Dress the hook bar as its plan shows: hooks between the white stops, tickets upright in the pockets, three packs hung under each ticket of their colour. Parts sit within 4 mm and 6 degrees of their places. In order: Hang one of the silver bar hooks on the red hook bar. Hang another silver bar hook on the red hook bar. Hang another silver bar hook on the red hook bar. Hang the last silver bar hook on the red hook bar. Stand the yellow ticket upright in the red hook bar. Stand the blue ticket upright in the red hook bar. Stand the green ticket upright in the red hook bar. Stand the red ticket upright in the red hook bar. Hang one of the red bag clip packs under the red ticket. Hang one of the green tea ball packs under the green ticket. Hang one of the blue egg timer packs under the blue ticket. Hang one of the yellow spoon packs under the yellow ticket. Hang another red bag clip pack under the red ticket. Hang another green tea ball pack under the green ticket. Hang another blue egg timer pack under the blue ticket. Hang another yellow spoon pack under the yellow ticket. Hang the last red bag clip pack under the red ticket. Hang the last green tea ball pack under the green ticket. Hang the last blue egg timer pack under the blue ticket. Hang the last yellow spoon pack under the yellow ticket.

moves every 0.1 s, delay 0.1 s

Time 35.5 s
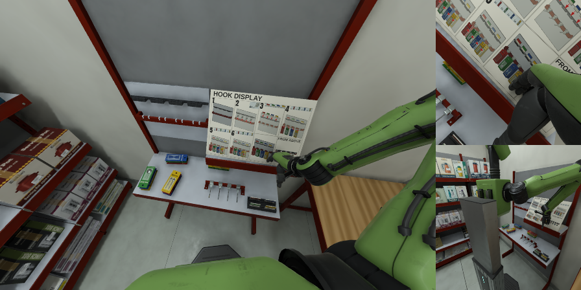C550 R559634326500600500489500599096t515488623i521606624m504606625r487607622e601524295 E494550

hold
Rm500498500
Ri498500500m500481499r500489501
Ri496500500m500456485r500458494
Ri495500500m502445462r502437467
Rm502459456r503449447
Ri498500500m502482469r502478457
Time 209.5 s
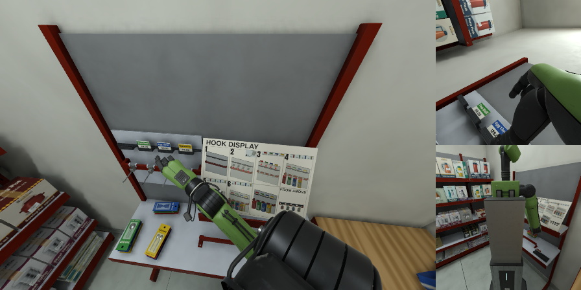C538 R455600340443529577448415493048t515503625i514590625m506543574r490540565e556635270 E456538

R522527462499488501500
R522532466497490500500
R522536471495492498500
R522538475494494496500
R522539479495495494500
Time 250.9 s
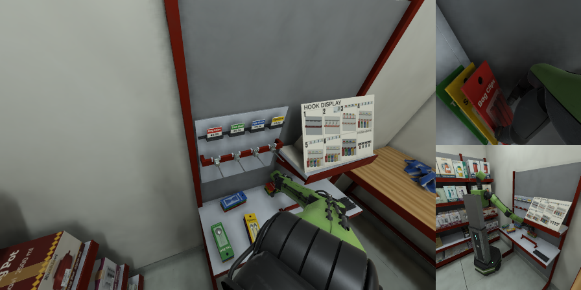C538 R599688396559578520468500595025t515518624i515573625m506543566r490541558e582604305 E456538

R505487486496498492500t500504500m500500501r500500502
R506491480494496488500t500505500m500500502
R504494476491494484500t500507499i501494499m500500501
R501495474490491482500t500508499i501493499
R496495475489488482500t500509499i501492499m500500498r500501499
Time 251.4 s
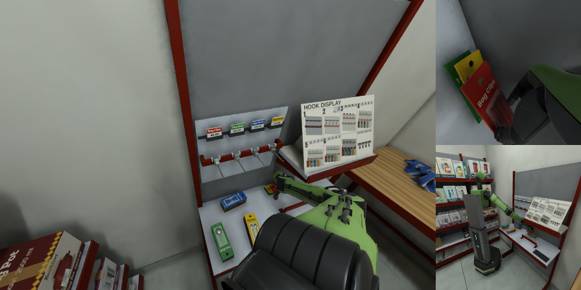C538 R601682387573567518462517591026t515518624i515573625m506544567r490542559e590596302 E456538

R491495477488486482500t500509499i501491499r500501498
R487495479488485482500t501510498i502489498m500501497
R485495480488484483500t501508499i502491498r500501498
R484495480488483484500t500505500i501494499m500500499r500500499
R483495480488483484500t500504500i500495499m500499502r500499501
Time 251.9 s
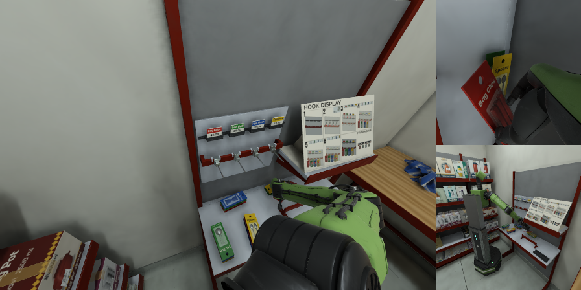C538 R596678376585545528450549572026t515518624i515573625m506545563r490543557e594591300 E456538

R483495480488483484500m500499503r500499502
R484495479488483485500
R484495479488482485500m500500502r500500502
R484496478488482485500
R484496477488482486500
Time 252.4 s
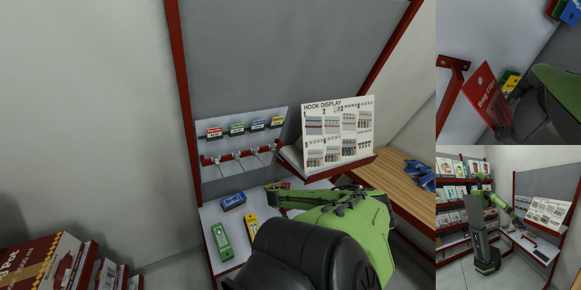C538 R587674366583529548450576541026t515518625i515573625m506544567r490542559e596589298 E456538

R483495478488482486500
R483494478488482486500
R483495478488481487500
R483494479488481487500r500499500
R482493480489481488500
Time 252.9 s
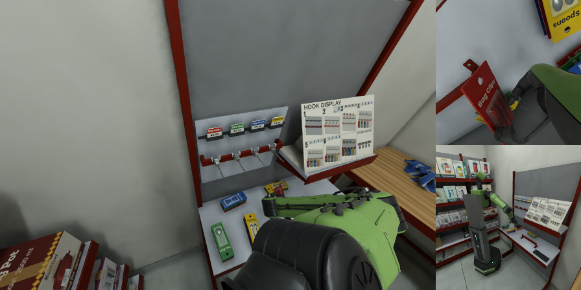C538 R578671355568523569463593506026t515518625i515573625m506544567r490542560e598588296 E456538

R483494480489482489500
R485494483490483490500
R488495486492486492500m500500501
R490496490495490494500
R494498494497494497500
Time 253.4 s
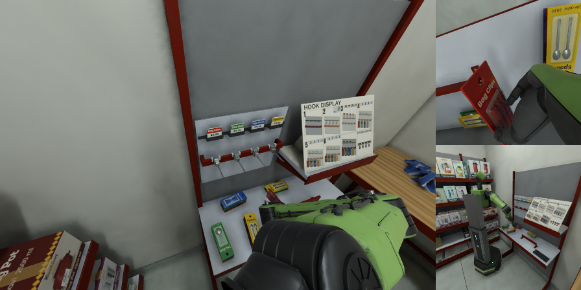C538 R569668347549525583483597481026t515518625i515573625m506544568r490541560e600587293 E456538

R497499498
hold
hold
R500499499
R500495499500500499500e500497499
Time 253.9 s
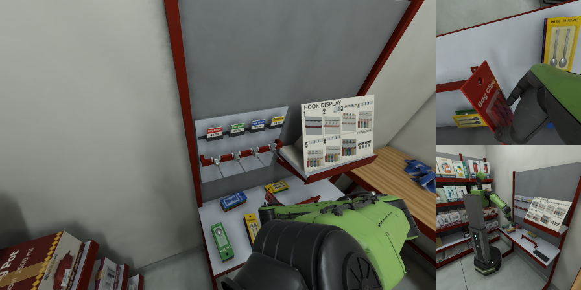C538 R568668346547526585485597479026t515518625i515573625m506544568r490541560e600587293 E456538

R500488500e500490499
R500481500e500481501
R500474500e500473506
R500473500e500472505
R500476501e500476502
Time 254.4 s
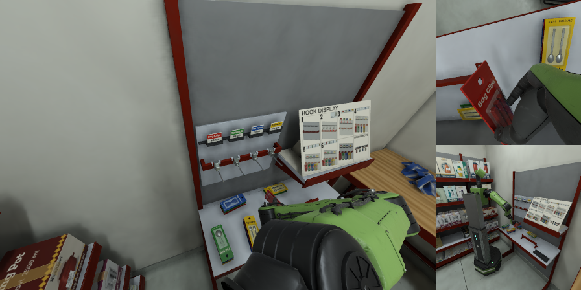C538 R568666346547525585486597479026t515518625i515573625m506544568r490541560e600586294 E456538

R500477501e500477501
R500476500e500476501
R499477500e500477500
R499481500e500483495
R500488500e499491494
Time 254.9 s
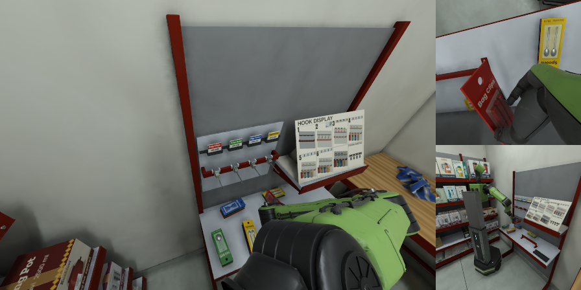C538 R568667346547525585486597479026t515518625i515573625m506544568r490541560e600587294 E456538

R500496500
hold
hold
hold
hold
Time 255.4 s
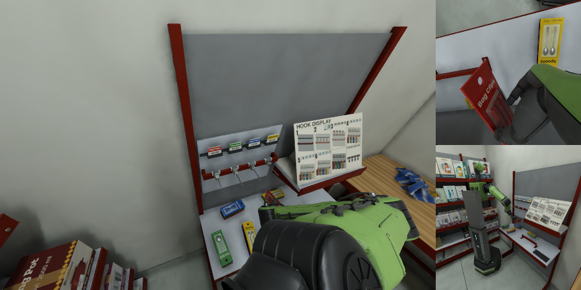C538 R568668346547525585486597479026t515518625i515573625m506544568r490541560e600588292 E456538

B498500500
B490500500
B479500500
B467500500
B457500500
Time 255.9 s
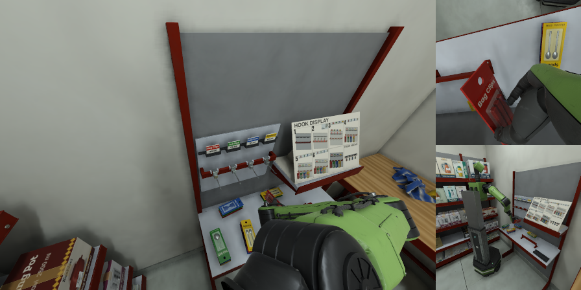C538 R569668345547525585486597479026t515518625i515573625m506544568r490541560e601588291 E456538

B448500500
B441500501
B436500501
B433500500
B433500500
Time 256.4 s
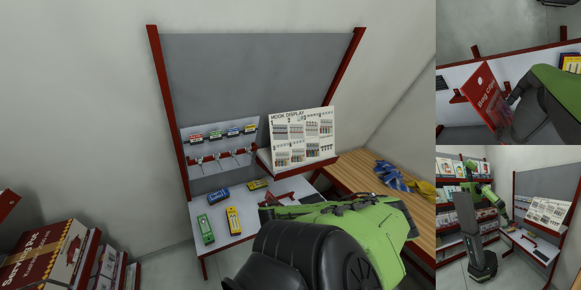C538 R568668346547525585486597479026t515518625i515573625m506544568r490541560e600588292 E456538

B435500500
B440500500
B446500500
B455500500
B464500500
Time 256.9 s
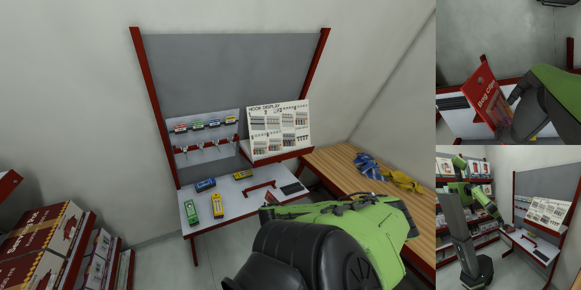C538 R568668346547525585486597479026t515518625i515573625m506544568r490541560e599588293 E456538

B475500500
B487500500
B500500504
B513500515
B526501530
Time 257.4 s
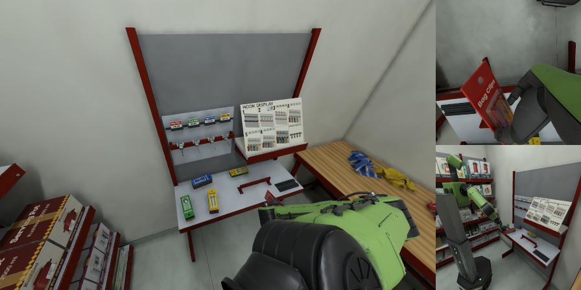C538 R568668346547525585485597479026t515518625i515573625m506544568r490541560e600588292 E456538

R496500503 B538501545
B549502557
R496500502 B556503566
B560504572
B562504573
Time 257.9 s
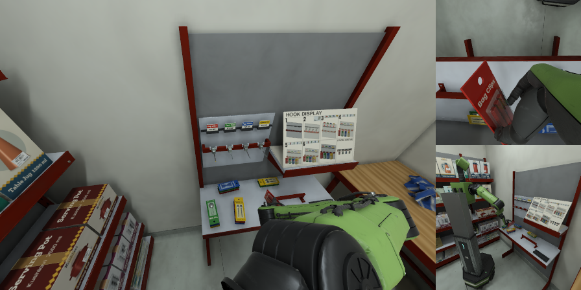C538 R568668346547525585486597479026t515518625i515573625m506544568r490541560e599588292 E456538

B561504571
B556504566
B549503558
B540502546
B528501532
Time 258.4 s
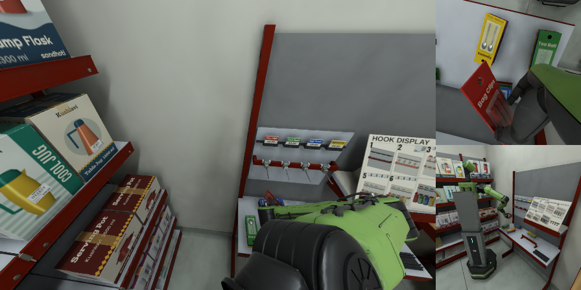C538 R568668346547525585486597479026t515518625i515573625m506544568r490541560e601588291 E456538

R503499497 B515501518
hold
R504499496
hold
hold
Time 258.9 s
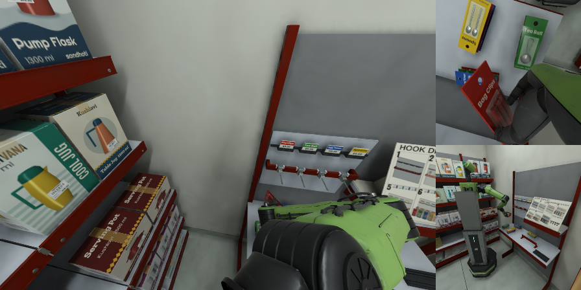C538 R568668346547525585486597479026t515518625i515573625m506544568r490541560e599588293 E456538

R498500502
hold
hold
hold
R501498499499498497500
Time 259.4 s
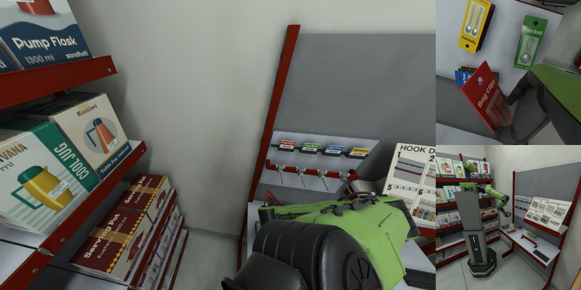C538 R568668346547525585486597479026t515518625i515573625m506544568r490541560e600588293 E456538

R501497499498495494500
R501494499495491489500
R502492498493487484500
R503491497492485482500
R504491497492485482500
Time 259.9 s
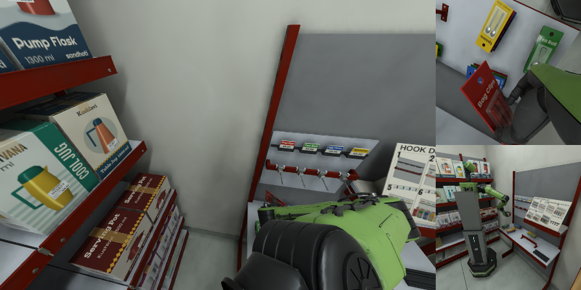C538 R569665345536524590512595470026t515518625i515573625m506544568r490541560e600588292 E456538

R503491497491486482500
R502491498491486482500
R502491498491486482500
R502491498490486482500
R502492498490486482500
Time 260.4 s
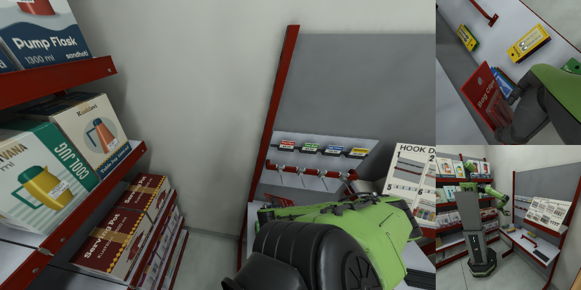C538 R570660344520531593550578463026t515518625i515573625m506544568r490541560e600587292 E456538

R502492497489487482500
R502492497489487482500
R501492498489487482500
R502492499488487482500
R502492498488487482500
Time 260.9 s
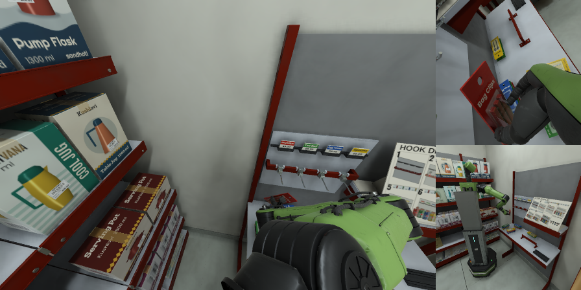C538 R570657342510545589581548466026t515518624i515573625m506544568r490541560e600587293 E456538

R502492498488488483500
R502492499488488483500
R502493501488489483500
R502493501489490484500
R502494502491492487500
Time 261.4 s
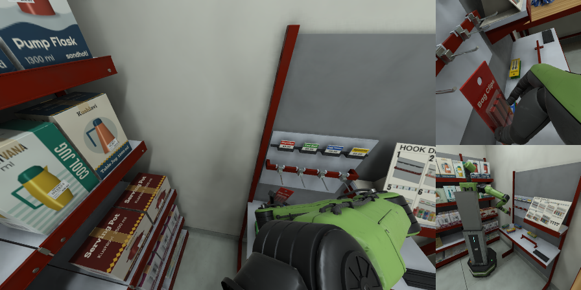C538 R571654342509561578597514478026t515518624i515573625m506544568r490541560e600586294 E456538

R501495502493494490500
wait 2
R500499500
hold
R500500501
R501500504501500500500
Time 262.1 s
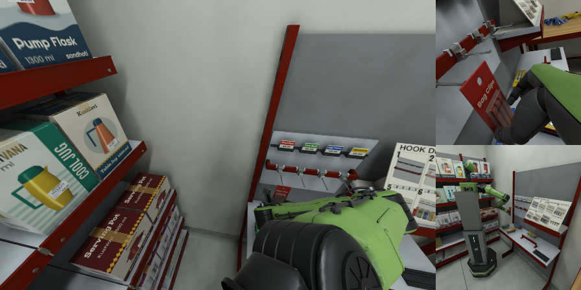C538 R572653342511565575598504483026t515518624i515573625m506544568r490541560e600585295 E456538

R501500508
R501501511502500500500
R502501512502500500500
R502500510
R502500509501499499500
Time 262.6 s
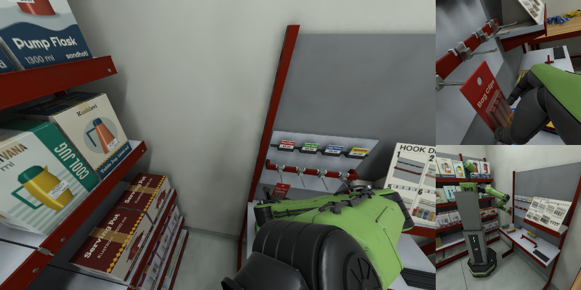C538 R573653347511563577598504483026t515518625i515573625m506544568r490541560e599585297 E456538

R501501508501499500500
R501502508
R501501509501500500500
R502500511501500499500
R503500513501500499500
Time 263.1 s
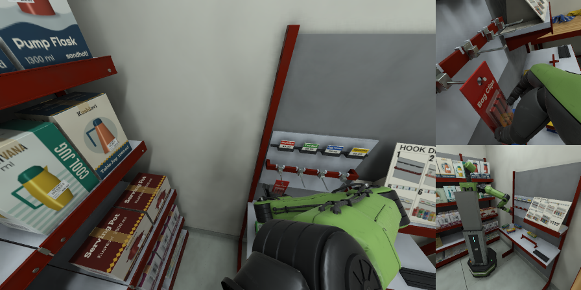C538 R574654353511562578599504484026t515518624i515573625m506544568r490541560e598586298 E456538

R503500514501500499500
R503500514501500498500
R503500514
R503500512501500499500
R502499509
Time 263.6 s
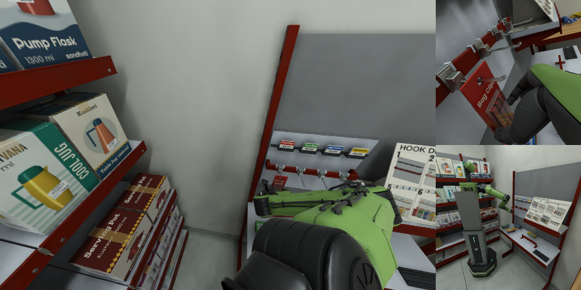C538 R575654359512560579599502484026t515518625i515573625m506544568r490541560e597587300 E456538

R501499508
R501500507500499499500
R501500504
hold
hold
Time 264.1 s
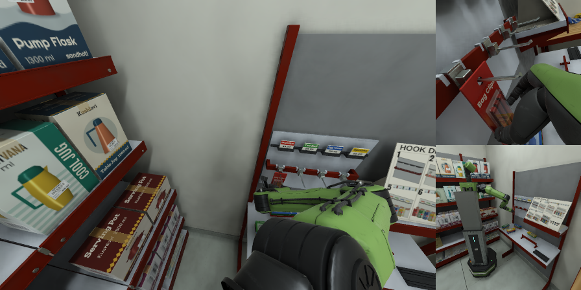C538 R576654363512560579599500484026t515518624i515573625m506544568r490541560e596587301 E456538

hold
R500500500500501500500
R500501500
R500502500
hold
R500501499500500500500t500504500i500497500
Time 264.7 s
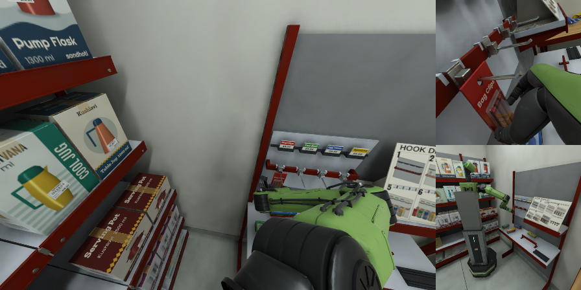C538 R576654363513560579599501484026t515518625i515573625m506544568r490541560e596588300 E456538

Rt500501500i500499500
Rt500499500i500501500
Rt500498500i500502500
Rt500496500i500503500
Rt500496500i500504500
R499500500500500500500t500498500i500504500m500500502r500500502
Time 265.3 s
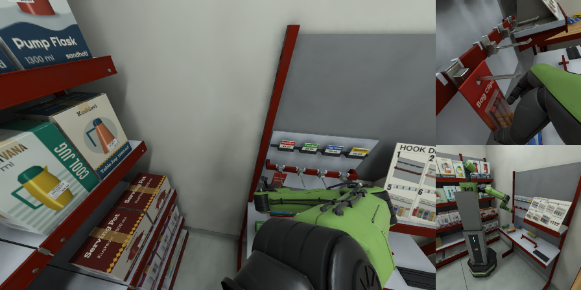C538 R576655363513560579599501484032t515513625i515577625m506544568r490541560e596588300 E456538

Rm500500504r500499504
Rt500498500i500504500m500500505r500499505
R499497496t500496500i500505500
R499494491501500499500m500500502r500500502
R498489485r500500501
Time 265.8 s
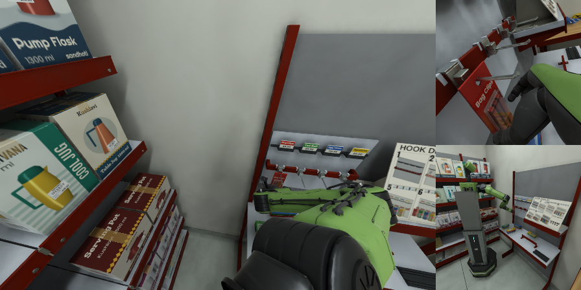C538 R576654361513560579599500484038t515510625i515583625m506544573r490540565e596587300 E456538

R496486481502500499500m500500501r500500501
R494488478505501503500
R493493477508503508500
R493500482509505514500
R493507488509506519500
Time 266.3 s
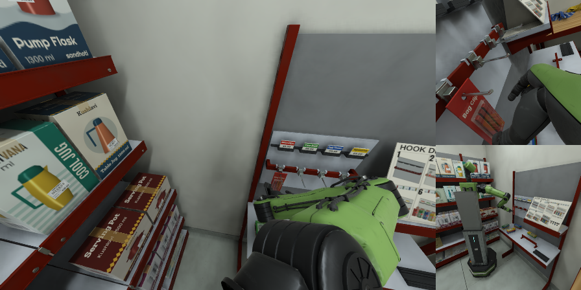C538 R573649351510553584597513481039t515509625i515584625m506544574r490540566e598581301 E456538

R493513492509507522500
R493516494509508523500
R493517496508509523500
R492518497507510522500
R492518497506510522500
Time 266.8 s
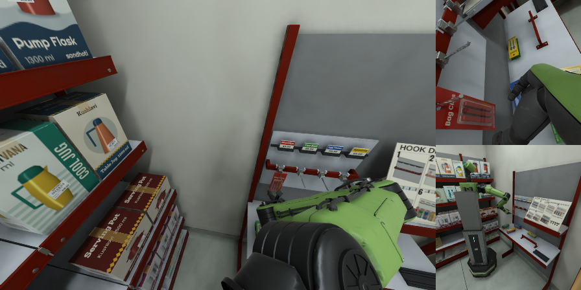C538 R569656348504541591579554472039t515509625i515584625m506544574r490540566e600582298 E456538

R492518498506510523500
R492519497505511523500
R492519497505511523500
R491518497504512522500
R491518497503512522500
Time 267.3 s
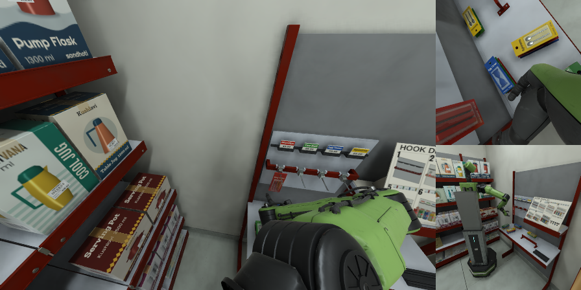C538 R565665348508534594544583466039t515509625i515584625m506544574r490540566e600585294 E456538

R490518497503512522500
R491517497502512522500
R491516498502511521500
R491514497501510518500
R493510498500508514500
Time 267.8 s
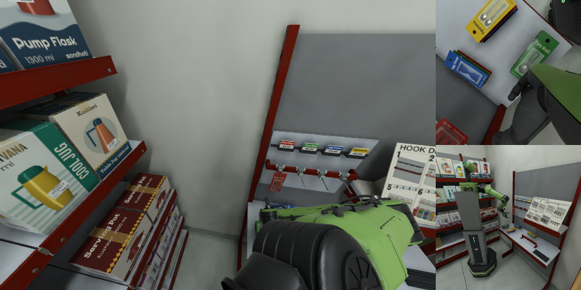C538 R560675346516535592498594465039t515509625i515584625m506544574r490540566e600589290 E456538

R495507498500505510500
R498504498500503505500
hold
hold
hold
B500500503
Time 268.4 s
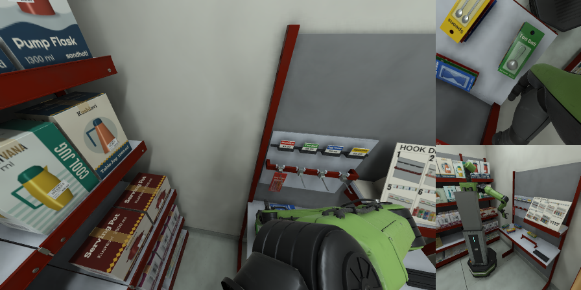C538 R559676346517536592491593465039t515509625i515584625m506544574r490540566e600590289 E456538

B500500511
B500500524
R499500501 B500500537
R498500501500499500500 B500500549
B499500559
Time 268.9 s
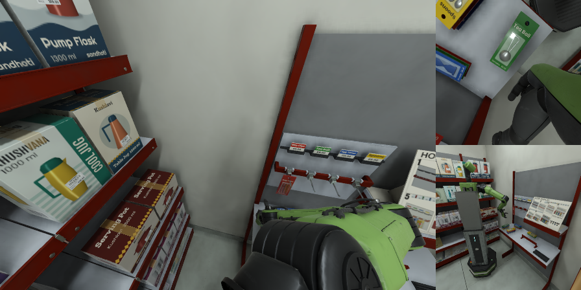C538 R559676346516536592491593465039t515509625i515584625m506544574r490540566e600590289 E456538

B499500567
R499499499 B499500573
B500500577
R499500500 B499500578
B499500577
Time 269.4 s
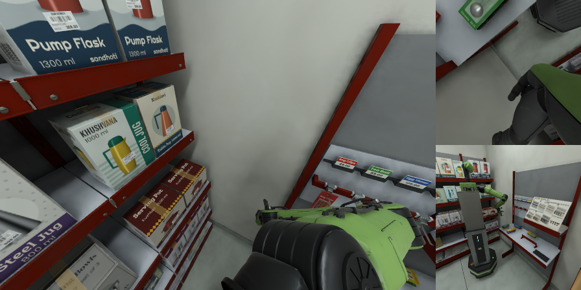C538 R559676346516536592491593465039t515509625i515584625m506544574r490540566e600590289 E456538

B499500575
B499500570
B499500563
B499500554
B499500544
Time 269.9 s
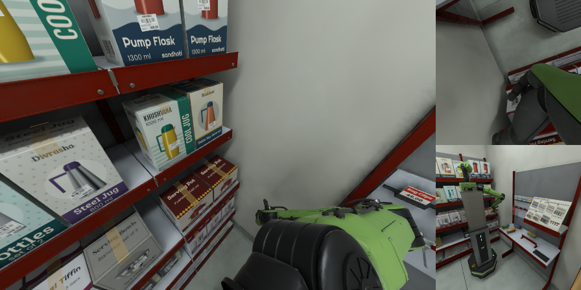C538 R559676346516536592491593465039t515509625i515584625m506544574r490540566e601590289 E456538

B499500532
R501500499 B499500519
B499500505
R502499500 B497501491
R501499500 B493501477
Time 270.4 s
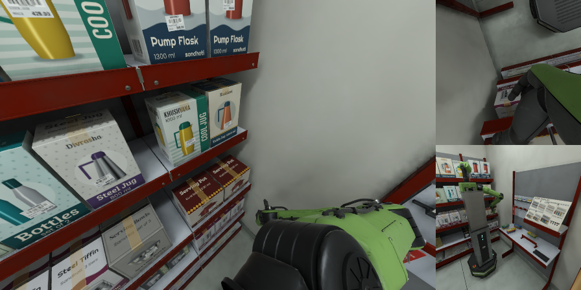C538 R559676346516536592491593465039t515509625i515584625m506544574r490540566e601589289 E456538

R502500499500501500500 B489501464
B485501454
B482501445
B479501438
R500499499 B478502432
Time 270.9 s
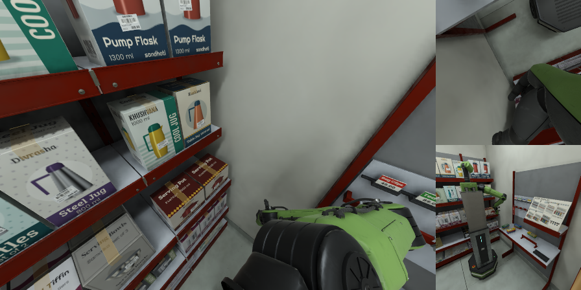C538 R559676346517536592491593465039t515509625i515584625m506544574r490540566e600589289 E456538

B478502428
B478502428
B478502431
B480501437
B483501445
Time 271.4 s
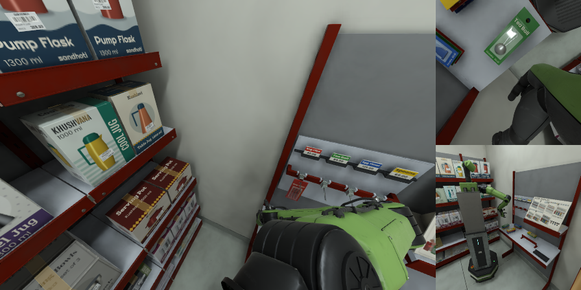C538 R559676346517536592491593465039t515509625i515584625m506544574r490540566e600589290 E456538

B486501453
R498500501 B489501463
B494501477
R498500501500500500500 B498501490
hold
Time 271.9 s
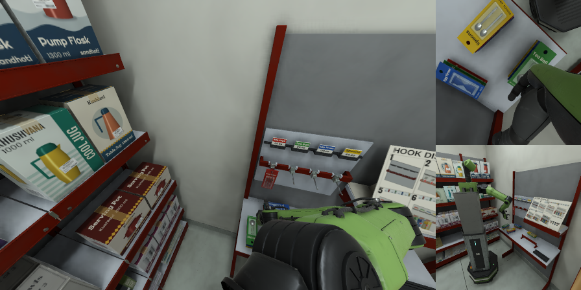C538 R559676346517536592491593465039t515509625i515584625m506544574r490540566e600589290 E456538

hold
hold
hold
hold
hold
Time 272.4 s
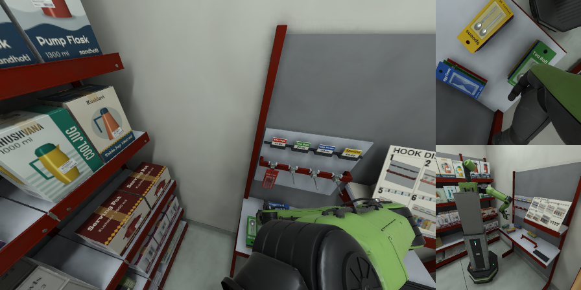C538 R559676346517536592491593465039t515509625i515584625m506544574r490540566e600589290 E456538

hold
hold
R499502500500502503500 B500500500
R498505499500504506500
R496510499500508512500
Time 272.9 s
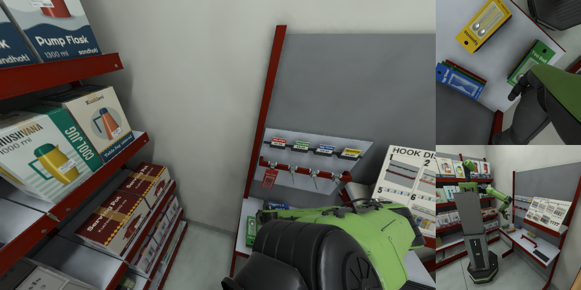C538 R559677346518537591486593466039t515509625i515584625m506544574r490540566e600590289 E456538

R494515499500512517500
R493517499499514520500
R493517497498514521500
R493517496497514522500
R492517496497514522500
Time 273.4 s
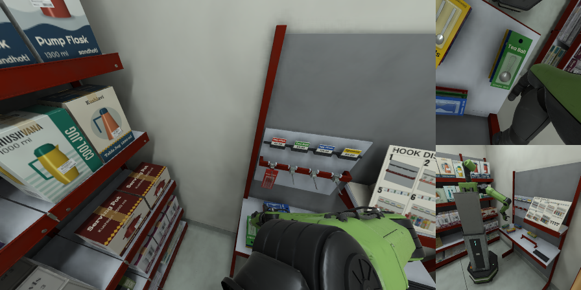C538 R556686345525547585446580472039t515509625i515584625m506544574r490540566e600594284 E456538

R492516496496515521500
R492515495496515521500
R492514494495514521500
R492514493494514521500
R492513492494514521500
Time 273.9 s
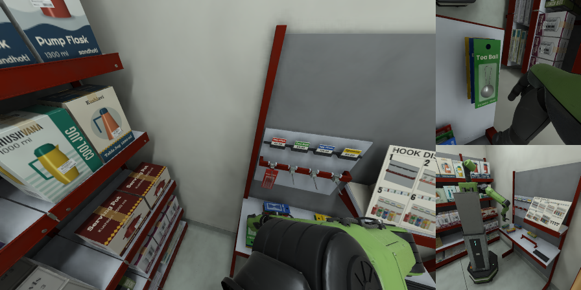C538 R551695342525564573415550486039t515509625i515584625m506544574r490540566e598599279 E456538

R492513491493514521500
R493512491492514521500
R494511490492514520500
R496510489492513518500
R498510489492511516500
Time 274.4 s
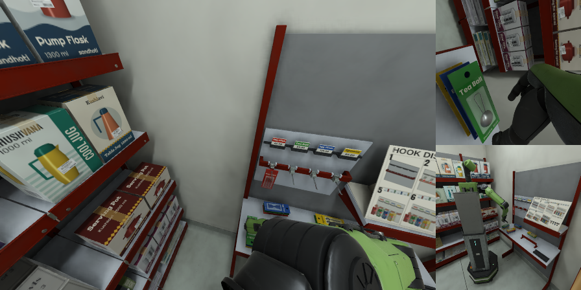C538 R548702336515581557401515506039t515509625i515584625m506544574r490540566e597603274 E456538

R499508491494509512500
R500505493495506508500
R500502496497503505500
hold
R500500500500500500500
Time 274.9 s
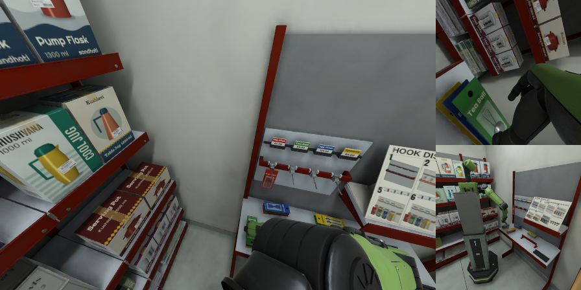C538 R547705332509586550401502515039t515509625i515584625m506544574r490540566e596605272 E456538

hold
R500501501
R500504502501501500500
R501507504502501500500
R501511507503502500500
R501514509504502500500
R501513508503502500500
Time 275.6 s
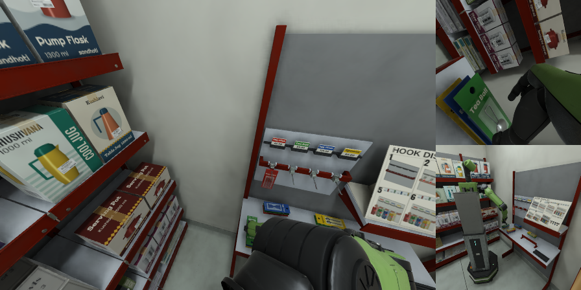C538 R548709335510585552402501517039t515509625i515584625m506544574r490540566e592610270 E456538

R501510506502501500500
R500507504502501500500
R500505503
R501503502
R500501501
